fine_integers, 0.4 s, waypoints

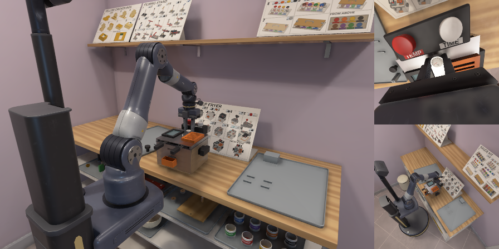R 545 53 167, -1 -1 -100, 7 -100 1, 30. Base. Camera -376 -580 563, 78 55 -31, 57 -82 0
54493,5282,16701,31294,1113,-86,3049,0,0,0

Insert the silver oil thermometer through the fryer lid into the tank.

54472,5237,16639,31293,1112,-98,4549,-3,19,1
